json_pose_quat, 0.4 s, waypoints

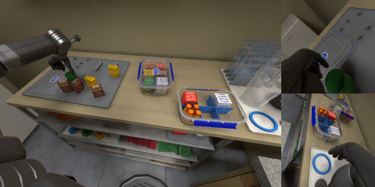R 459 -479 1022, 0 0 -100, 26 97 0, 96, tips 15 -12 123, 21 106 124, 4 106 125, -13 107 122, -28 104 102. L 481 616 945, 0 0 -100, -14 -99 0, 42, tips 15 -7 124, 15 -86 126, 6 -43 74, -10 -40 66, -22 -39 60. Base. Head 19 43. Camera 110 28 1336, 63 24 -74, 33 -94 -3
{"right": {"position": [0.459, -0.479, 1.022], "rotation": [0.001, -0.130, -0.992, -0.002], "gripper": 0.096, "thumb": [0.015, -0.012, 0.123], "index": [0.021, 0.106, 0.124], "middle": [0.004, 0.106, 0.125], "ring": [-0.013, 0.107, 0.122], "little": [-0.028, 0.104, 0.102]}, "left": {"position": [0.481, 0.616, 0.945], "rotation": [0.001, -0.998, 0.070, 0.002], "gripper": 0.042, "thumb": [0.015, -0.007, 0.124], "index": [0.015, -0.086, 0.126], "middle": [0.006, -0.043, 0.074], "ring": [-0.010, -0.040, 0.066], "little": [-0.022, -0.039, 0.060]}, "base": [0.000, 0.000, 0.000], "head": [0.340, 0.751]}

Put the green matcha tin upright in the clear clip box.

{"right": {"position": [0.459, -0.479, 1.021], "rotation": [0.001, -0.130, -0.992, -0.003]}, "left": {"position": [0.481, 0.614, 0.926], "rotation": [0.001, -0.997, 0.071, 0.002], "index": [0.016, -0.086, 0.126], "middle": [0.006, -0.044, 0.074], "little": [-0.021, -0.039, 0.060]}}
